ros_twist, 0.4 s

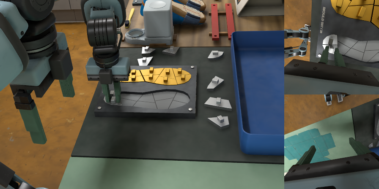R 424 -145 299, 0 0 -100, 0 100 0, 110. L 377 234 36, 0 0 -100, 99 10 0, 19. Base. Camera 715 -589 695, -23 77 -60, 97 23 -9

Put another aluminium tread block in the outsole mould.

right_twist: {linear: {x: 0.000, y: 0.000, z: 0.000}, angular: {x: 0.00, y: 0.00, z: 0.00}}
right_gripper: {position: 0.110}
left_twist: {linear: {x: 0.000, y: 0.000, z: 0.017}, angular: {x: 0.00, y: 0.00, z: 0.00}}
left_gripper: {position: 0.023}
cmd_vel: {linear: {x: 0.000, y: 0.000}, angular: {z: 0.000}}
